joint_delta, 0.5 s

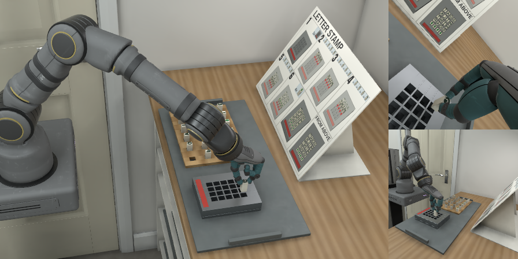R joints 12 31 -23 88 49 38 -60, 554 -214 84, -1 0 -100, 100 -3 -1, 3, tips 13 27 104, 13 48 105, 6 37 53. Torso joints 534. Base. Camera 231 -1017 913, 19 76 -63, 98 -22 3

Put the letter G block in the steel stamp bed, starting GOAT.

R507508509504511488486497t501511496i502489496m500500500 B500500500
